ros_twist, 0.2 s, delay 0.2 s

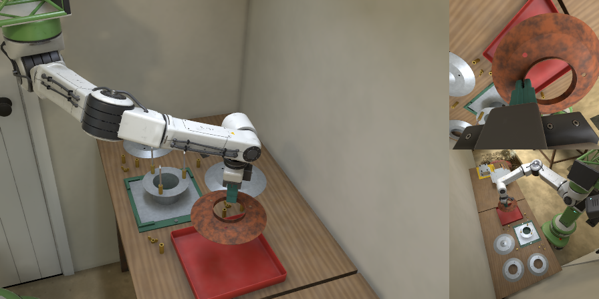R 648 -458 212, 0 1 -100, -74 -67 -1, 3. Base. Camera 5 -1141 1044, 54 61 -58, 78 -63 6

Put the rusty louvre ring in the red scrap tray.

twist: {linear: {x: -0.001, y: -0.081, z: -0.207}, angular: {x: 0.00, y: 0.00, z: 0.00}}
gripper: {position: 0.000}
cmd_vel: {linear: {x: 0.000, y: 0.000}, angular: {z: 0.00}}
